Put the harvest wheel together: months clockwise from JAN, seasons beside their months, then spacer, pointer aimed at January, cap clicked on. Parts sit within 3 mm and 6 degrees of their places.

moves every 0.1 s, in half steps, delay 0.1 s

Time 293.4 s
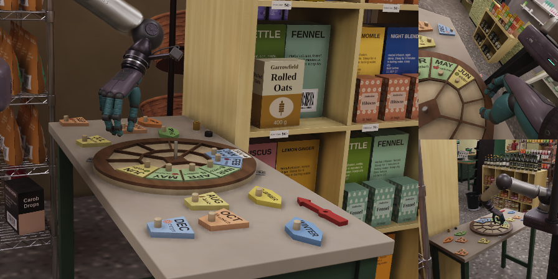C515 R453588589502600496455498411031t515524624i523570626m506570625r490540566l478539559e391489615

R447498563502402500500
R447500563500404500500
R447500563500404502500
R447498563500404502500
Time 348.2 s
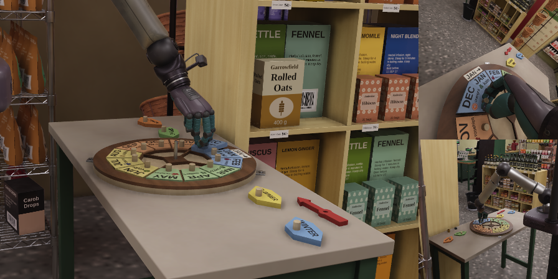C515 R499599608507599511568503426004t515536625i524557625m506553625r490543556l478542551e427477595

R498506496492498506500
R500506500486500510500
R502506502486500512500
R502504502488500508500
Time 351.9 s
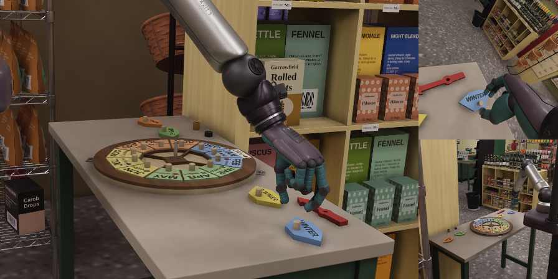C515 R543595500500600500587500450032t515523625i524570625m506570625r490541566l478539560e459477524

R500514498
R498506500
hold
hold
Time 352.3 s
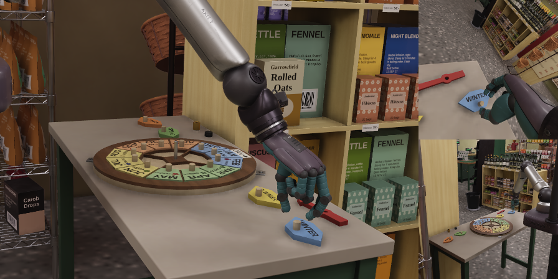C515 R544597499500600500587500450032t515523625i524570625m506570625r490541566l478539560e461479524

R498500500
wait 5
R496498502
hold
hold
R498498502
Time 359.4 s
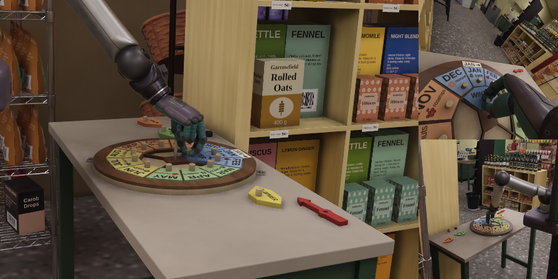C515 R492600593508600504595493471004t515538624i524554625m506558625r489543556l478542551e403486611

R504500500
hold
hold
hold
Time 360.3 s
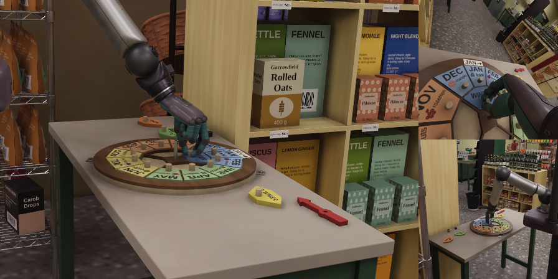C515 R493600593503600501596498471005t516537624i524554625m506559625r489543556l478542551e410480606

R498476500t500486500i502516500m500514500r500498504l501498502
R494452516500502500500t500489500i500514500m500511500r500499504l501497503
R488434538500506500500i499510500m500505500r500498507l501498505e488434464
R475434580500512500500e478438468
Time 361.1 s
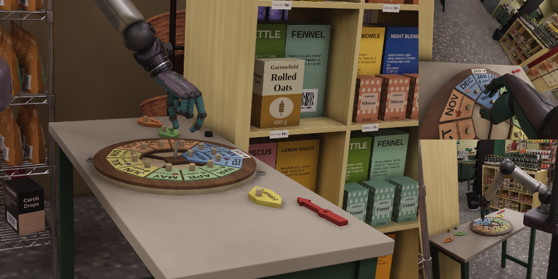C515 R488588610502600501593498463032t515523624i524570625m506570625r490541564l479539557e405470601

R446502669500526502500
R446510669500526504500r500500501l501500502
R448520663500524504500
R454530639500522504500
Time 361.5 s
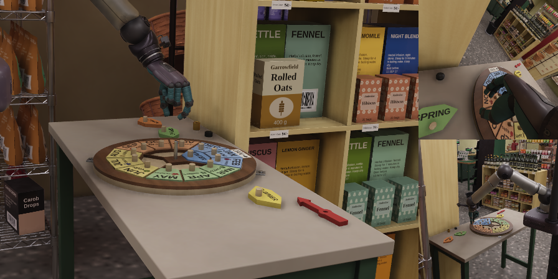C515 R479588642501600500585499448032t515523624i524570625m506570625r490541566l479539559e402482609

R463538608500516502500
R477538566502510500500
R488534534
R494524512502502500500
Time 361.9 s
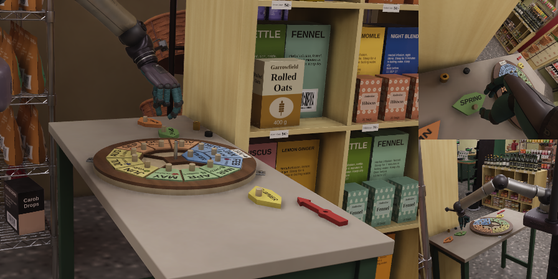C515 R474594658500600499581499441032t515523624i524570625m506570625r490541566l479539560e403494614

R498514502
hold
R500502498
hold
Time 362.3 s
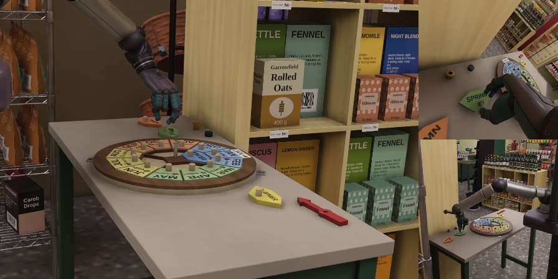C515 R473597660500600500580500440032t515523624i524570625m506570625r490541566l479539560e404497615

hold
hold
R500512498t500505500i500496500m500495500
R498524498
R498532496t500505500i500496500m500495500
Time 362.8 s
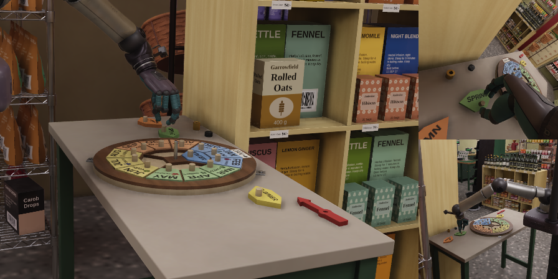C515 R473599660500600500580500440025t515527624i524567625m506566626r490541566l479539560e404499615

R498528498t500505500i500496500m500495500
R500520498t500504500i500496500m500495500
R500512498t500504500i500496500m500495500
Rt500504500i500496500m500495500
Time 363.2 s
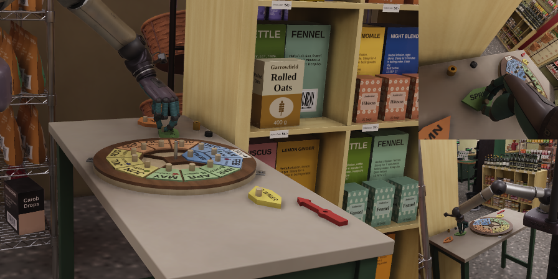C515 R473603660500600500580500440015t516532624i524562625m506561626r490541566l479539560e405502616

Rt499504500i500496500m500495500
Rt500505500i500496500m500494500
Rt500505499i500496500m500499499
Rt500500499i500495500
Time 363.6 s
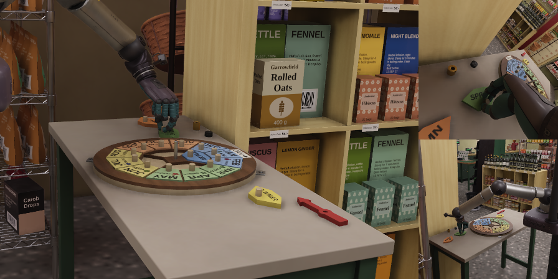C515 R473603660500600500580500440008t515534625i524558625m506557626r490541566l479539560e405502616

Ri500495500
R498494496i500495500
R498484498t500502500i500500499
R500460490500504500500t500508498i499499499m500497499r500500499l500500499
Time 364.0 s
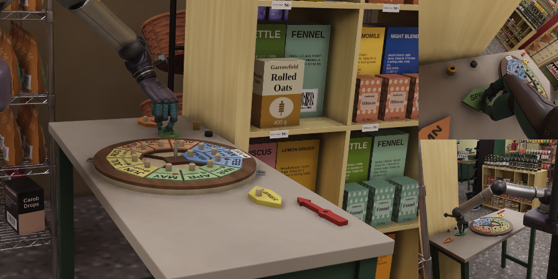C515 R473603660500600500580500440008t515533624i524553626m506558625r490541566l479539560e405502616

R504428472500512500500r500500497l500500497
R511410440500526498500t500508498i499498499l501500497
R517408402500544494500i500497499m500496498r500500497
R524426370500560492500t500508498i499496499m500495498r500500497l501501497
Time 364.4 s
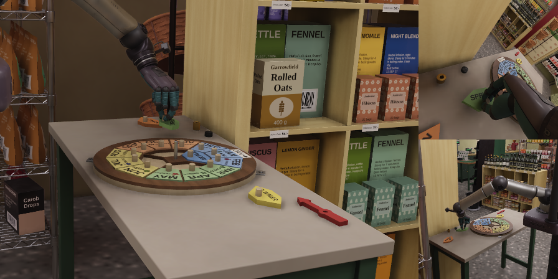C515 R475591652501600500572499431006t515536624i523555625m506558625r490540563l479539557e403491613

R528452350500570490500t501509497
R530476340498574490500t501510497i499495498m500494497r500500497
R528490338496576492500r500501497l500500498
R528496338494576492500l500500498
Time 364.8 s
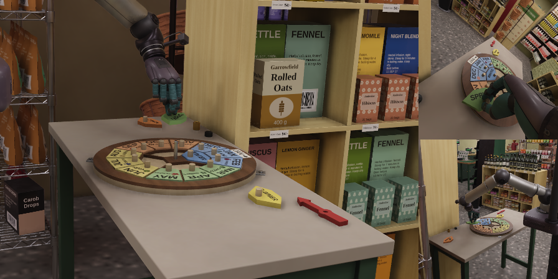C515 R479585631506600499544496410005t516536624i523554625m506558625r490541560l479540554e404484610

R530498338494576492500i499496499r500501497l500500498e554492477
R530498336494576492500
R530498338494576494500
R528498346492572494500i499496498r500501499l500501499
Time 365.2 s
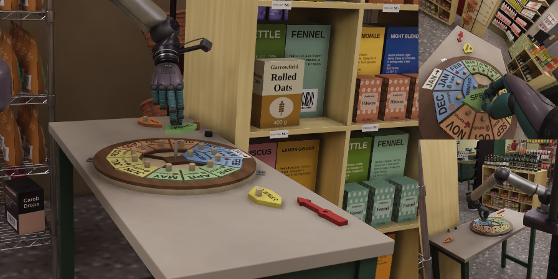C515 R484585604509599492502492400005t516536624i524554625m506557625r490541557l479540552e412482606

R526500364492564496500
R519508394494548496500
R511516432496530498500
R506528464498516500500
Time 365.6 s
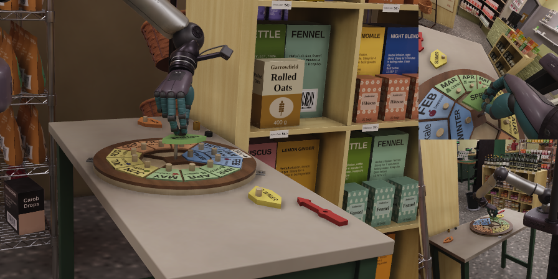C515 R488586583507599486468489406005t516536624i524554625m506557625r490542557l478541551e422483602

R502538484
R500542494
R500542496
R500532498
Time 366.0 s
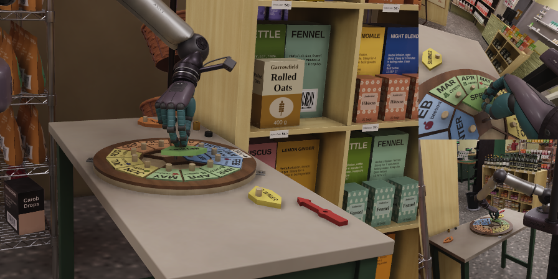C515 R489593580506599485464488408005t516536624i524554625m506557625r490542557l478541551e426488602

R500522498
hold
R498504498
hold
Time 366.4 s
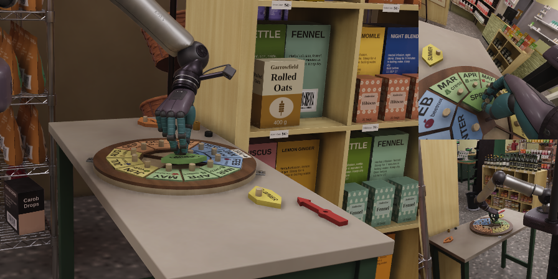C515 R489596580506599485464488407005t516536624i524554625m506557625r490542557l478541551e427491603

hold
hold
R500506500494498494500
R500512502488496488500
R500516502
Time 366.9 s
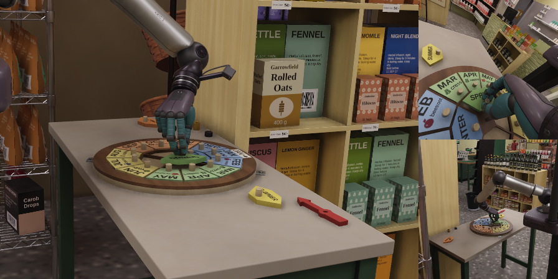C515 R489597580508598483464487407005t516536624i524554625m506557625r490542557l478541551e426492604

R500514502
R498512500
R498508500
R498506498508500504500
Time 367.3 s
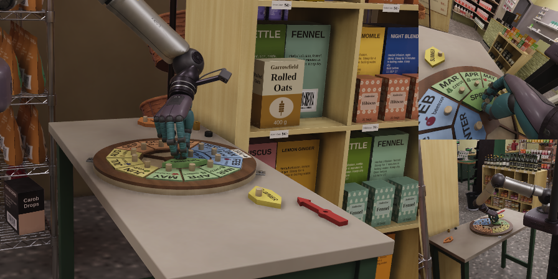C515 R489599581512597480465485408005t516536624i524554625m506557625r490542557l478541551e425495605

R502506494516500508500
R502504492520500508500
R502502492516500506500i499497499r500501499l500501500
R500500494510500504500
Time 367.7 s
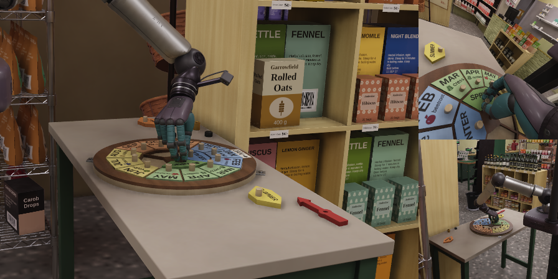C515 R489600580509599486465490407005t516536624i524554625m506557625r490542557l478541551e427493603

hold
hold
hold
R500500498t500507498i500497499m499495498
R500502498t500502499i500499499m500498499
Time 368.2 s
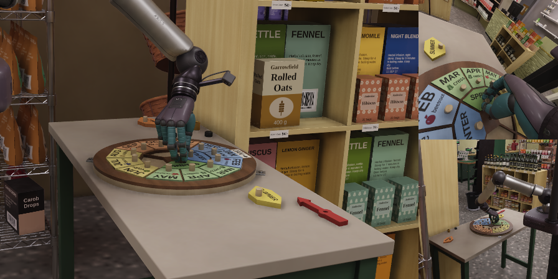C515 R489600580507599490465493406006t516536624i524554625m506558625r490543556l478542551e428491602

Rt500499500i500501500m500501500
R500498498t500497500i500504500m501503500
R500490498t500495500i500505500m500505500
R502476494t500486500i500516500m500513500r500498503l501498502
R512452484500490500500t499489500i500513500m500511500r500497504l500499503
R530432466502478502500t499493500m500506500r500499505l501498506
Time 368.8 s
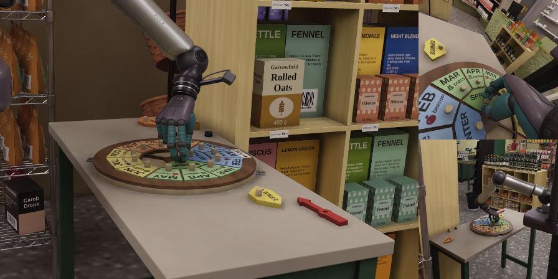C515 R489599580507599490466493406024t516527624i524565625m506567625r490542557l478541552e428489601

R561432435504456504500i500502500r500499503
R593446405506436506500l500500503
R615468383506420508500t500501500r500500502l500500502
R626486372506410508500r500500502l500500502
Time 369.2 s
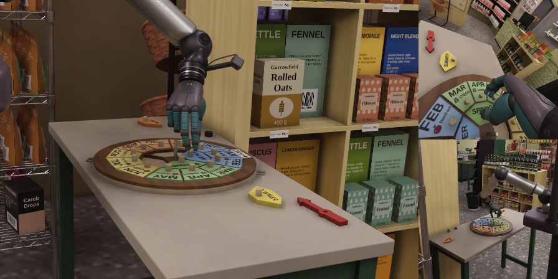C515 R498589572507600494485495401032t515523624i524570625m506570625r490540561l479539557e429482597

R630504368504408508500e577480419
R626516370502408508500r500500502
R609530389502420508500r500500502
R587538411500436506500
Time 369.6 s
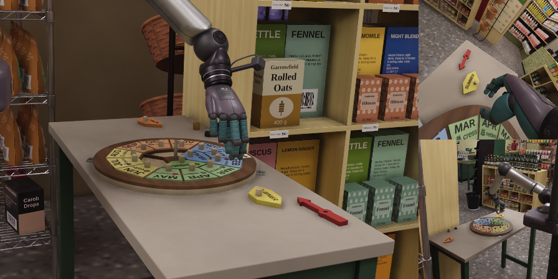C515 R521589549502600500540499409031t515524624i524570625m506570625r490541564l478539559e443478581

R555540443500460504500r500500502
R530536470500478500500
R510526488
R502516496
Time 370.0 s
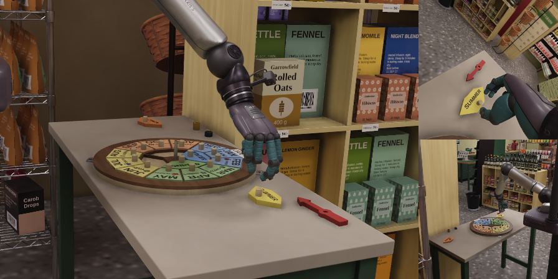C515 R530596540500600500560500420031t515524624i524570625m506570625r490540566l478539559e450481575

R500508498
hold
hold
hold
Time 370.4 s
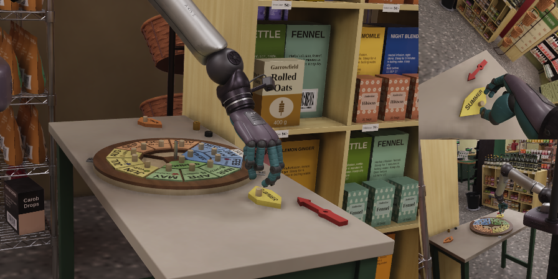C515 R530597540500600500561500421031t515524624i524570625m506570625r490540566l478539559e450482575

R498512500t500504500i500496500m500496500
R498526500
R498532500m500496500
R498530498t500503500i500496500m500496500
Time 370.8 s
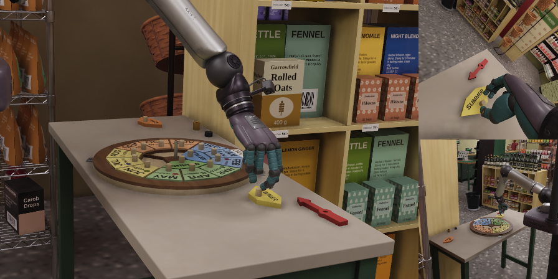C515 R530600540500600500561500421025t515527624i524567625m506567625r490540566l478539559e451484576

R500520498t500503500m500496500
R498514498i500496500m500496500
Rt500503500i500496500m500496500
Rt500503500i500496500m500496500
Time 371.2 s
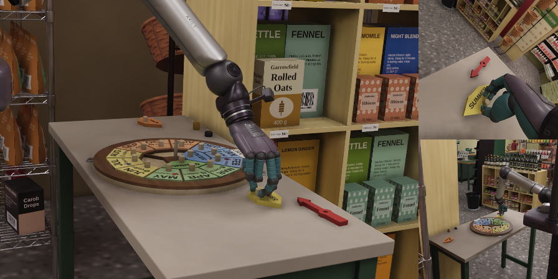C515 R530603540500600500561500421017t515530624i524563625m506562625r490540566l478539559e452487576

Rt500503500i500496500m500495500
Rt500503500i500496500m500495500
Rt500503500i500496500m500495500
Rt500499500i500496500m499500500
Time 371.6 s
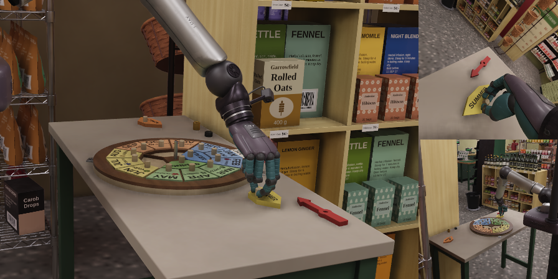C515 R530604540500600500561500421010t515533624i524558625m506557625r490540566l478539559e452487576

Ri500496500m500501500
Ri500496500
R500494498t500501500i500498500m500499500
R500484498t500506499i499499499m500497499r500500499
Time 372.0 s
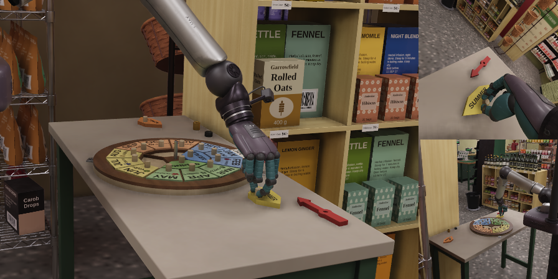C515 R530603540500600500561500421009t515532624i524553626m506557626r490540566l478539559e452487576

R496462502500494500500t500507499i499499499m500496499r500500497l501500498
R488432506500484500500t500506499
R476414516502464498500i499497499m500496498r500500497l501500497
R462412528502440498500t500506498r500500497
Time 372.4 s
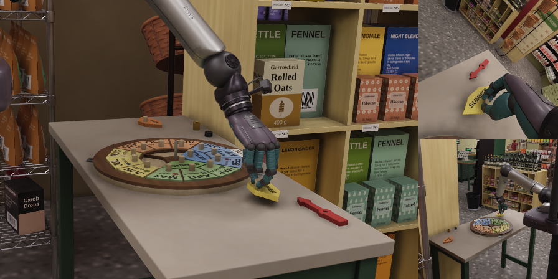C515 R529595541500600500567500426006t515534624i523554625m507556626r490540563l479539557e448479575

R450432539504418496500t500507498l500500498
R443458545504406496500t500509497i499496498m499495497r500500497l500500498
R439480549504400496500t500510497l500500498
R437492551506396498500r500500497l500501498e491454442
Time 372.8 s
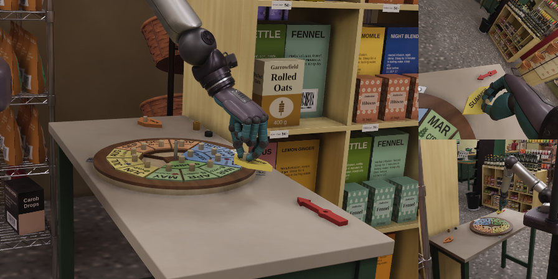C515 R522587547502600502591499459005t516534624i523553625m506556625r491540560l479540555e442468572

R437498551506396498500t500509497m500495498l500501498e503462430
R435500551508394500500r499501498l500501498e511470422
R437500549508396500500
R437498549508396500500
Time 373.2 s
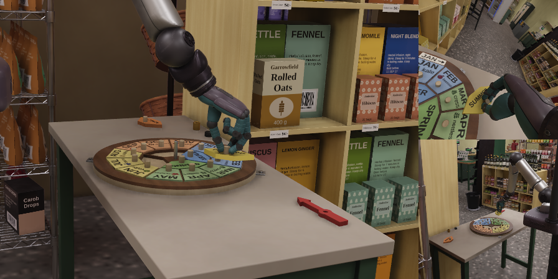C515 R511586556500600505597498524005t516535624i523553625m506556625r490541558l479541552e442460559

R437498549506396502500r500501499l500501499
R439498549506396504500
R439498549506394504500
R439500547506396506500r500501499
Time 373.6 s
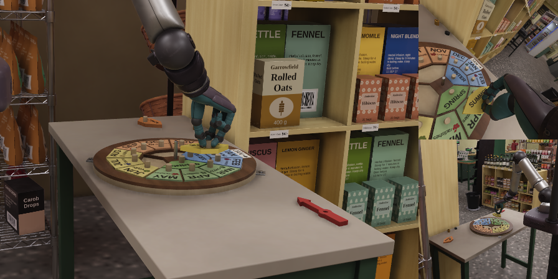C515 R500586565495600507567498574005t516535624i523553625m506556625r490542557l478542551e444460552

R441500547504396506500
R441502549504396506500
R441500549502396506500
R441500549502396506500
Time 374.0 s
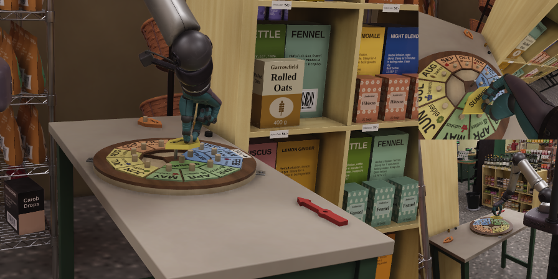C515 R491586572490599505521497598005t516535624i523553625m506556625r490542556l478542551e447462553

R441500549500396506500
R441502551500396506500
R447508547500408506500
R456516537500424504500
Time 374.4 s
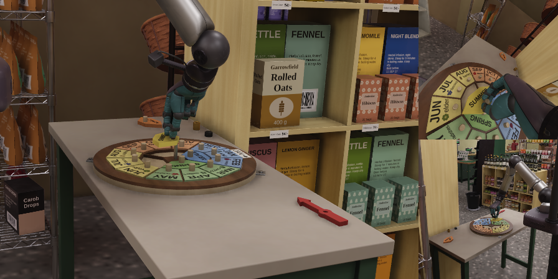C515 R480586581485599497457496590005t516535624i523553625m506556625r490542556l478542551e448469562

R468526524498448504500
R480534514500470502500t499509497i500497499
R490538506
R496536500
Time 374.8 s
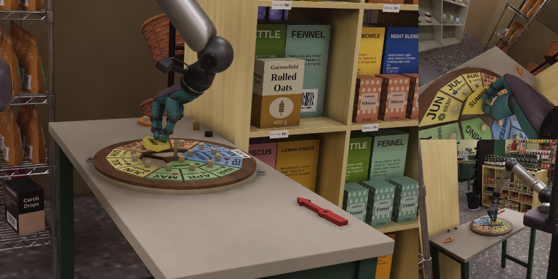C515 R476591585485599493438496578005t515535624i524553625m506556625r490542556l478542551e449473567

R500530498
R500520498500500500500
hold
R498504500
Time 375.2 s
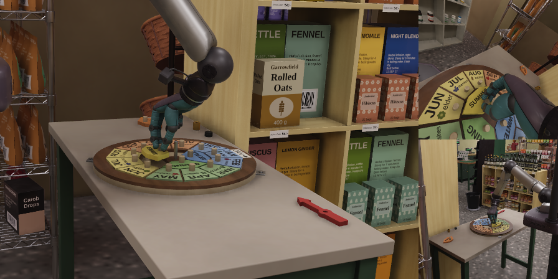C515 R476596585485599493437495578005t515535624i524553625m506556625r490542556l478542551e451476568

hold
R500500498
R500500498
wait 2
R500500498500494506500
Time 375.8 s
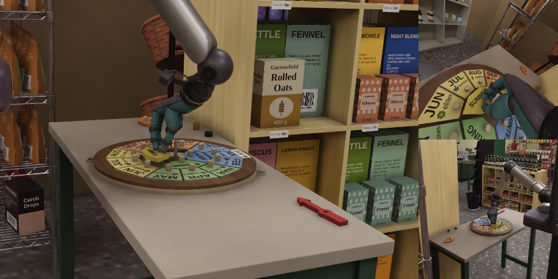C515 R476596585485599493437496578005t515535624i524553625m506556625r490542556l478542551e452477568

R500502496502488514500
R502506496502484516500
R502510496502486516500
R500512498
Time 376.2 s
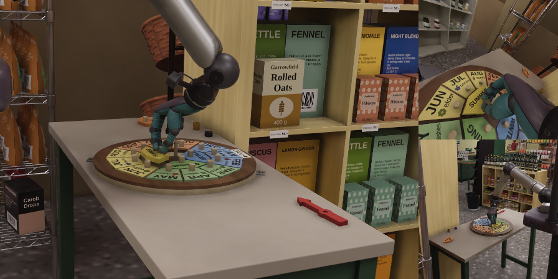C515 R477597584479598493433491574005t515535624i524553625m506556625r490542556l478542551e453481568

R500512500
R502510500500498502500
R502508500
R500506498504500492500
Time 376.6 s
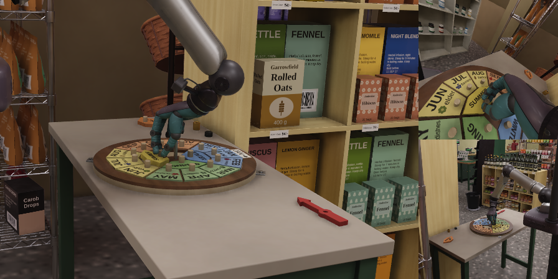C515 R477599585476597493431488572005t515535624i524553625m506556625r490542556l478542551e456485568

R494506496508500482500
R492504494510500480500
R492502496508500484500
hold
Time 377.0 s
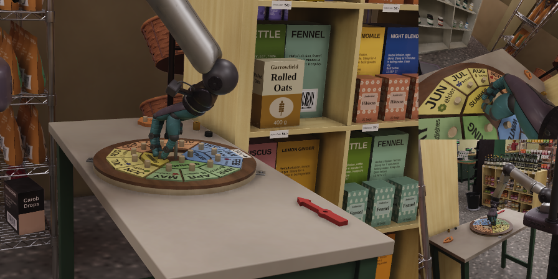C515 R476600584484599496430491571005t515535624i524553625m506556625r490542556l478542551e455482568

R498500498
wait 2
R498500498t499506498i499499500m500495498
Rt500502499i500499500m500498499
Rt500499500i500501500m500501500
R500498498t500497500i500503500m500503500
R500488498t500495500i500505500m500505500
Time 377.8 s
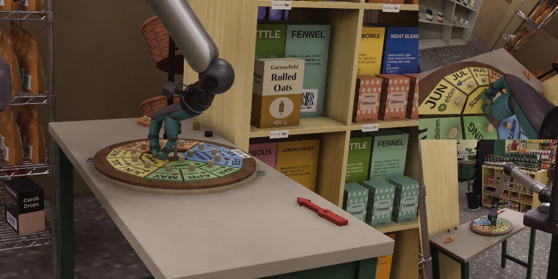C515 R476600584486599498430492571007t515534624i524554625m506557625r490542556l478542551e454481567

R498476500500502498500t500487500i501516500m500514500r500500503l501498502
R496452514500510498500t500491500i500514500m500512500r500499504l501497503
R490434532500522498500t500495500i500510500m500508500r500500505l500499504
R487432566502546498500m500501500r500500504l500499503e456434497
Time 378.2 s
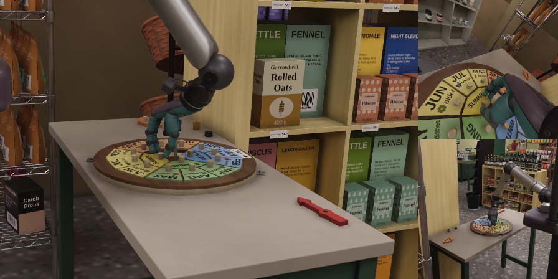C515 R476596586487599498432493573031t515523624i524569625m506570625r490542559l479539553e451476567

R479446596502566496500r500500504e448432503
R475468620500584496500l500500502e446440511
R472484634500592494500l500500502
R472492638498596494500r500500502
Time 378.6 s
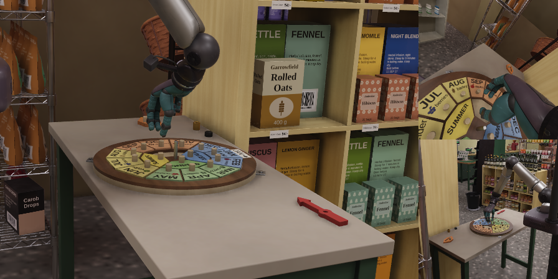C515 R474588599489599502457493590031t515523624i524570625m506570625r490542563l478539556e445467568

R470496638498598494500r500499501l500500502
R472498634498596496500r500499501
R472498628498594496500r500499501l501500502
R472500624496590498500e413494581
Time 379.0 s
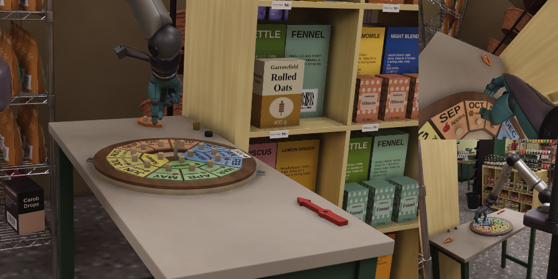C515 R469587625494600506516495599031t515524624i524570625m506570625r490541565l478539559e433460575

R469500620494588498500e379508611
R470502624494588498500e348526632
R472500632494592496500
R470498638496594498500
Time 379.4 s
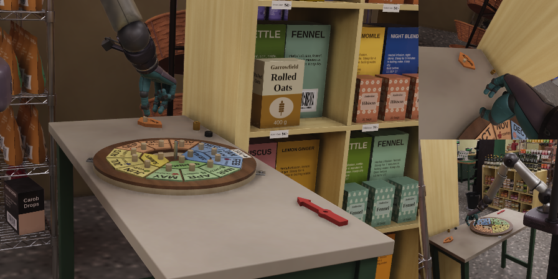C515 R466588643497600505557497582031t515524624i524570625m506570625r490540566l479539560e419461588

R468496644496596498500
R468500644496596498500e367612598
R468510642496592498500
R470520630496584498500
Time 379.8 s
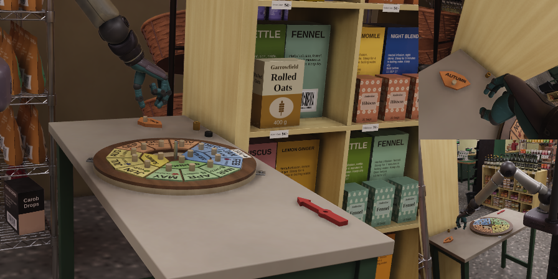C515 R462588665499600502591500541031t515524624i524570625m506570625r490540566l479539560e394474607

R471530608496572498500
R477536578498554500500
R485538544498534500500
R492532520
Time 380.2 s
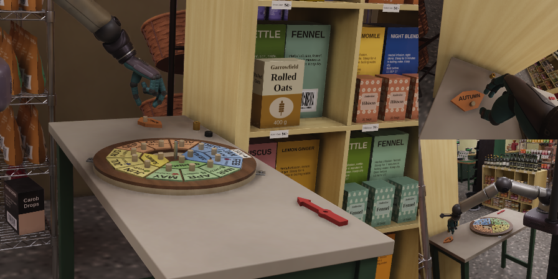C515 R458592684500600500600500499031t515524624i524570625m506570625r490540566l479539560e389496617

R496522506
R498512500
R500506498
hold
